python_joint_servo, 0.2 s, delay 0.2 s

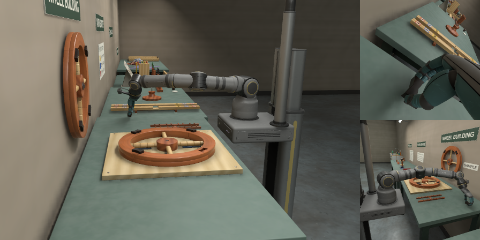R joints -16 81 -74 45 39 65 80, 646 -183 39, 18 -1 -98, -9 -100 0, 34, tips 13 15 104, 18 61 105, 4 62 105. Torso joints 522. Base. Camera 629 1592 463, -14 -96 -26, -99 14 1
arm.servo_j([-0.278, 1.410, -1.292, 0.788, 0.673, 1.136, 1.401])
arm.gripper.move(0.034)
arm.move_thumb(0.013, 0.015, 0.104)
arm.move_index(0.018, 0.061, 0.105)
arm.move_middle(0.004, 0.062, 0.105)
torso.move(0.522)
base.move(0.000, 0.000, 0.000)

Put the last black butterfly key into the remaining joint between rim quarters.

arm.servo_j([-0.709, 1.084, -1.273, 1.406, 0.654, 0.816, 0.967])
arm.gripper.move(0.019)
arm.move_thumb(0.015, 0.043, 0.096)
arm.move_index(0.017, 0.042, 0.100)
arm.move_middle(0.004, 0.051, 0.102)
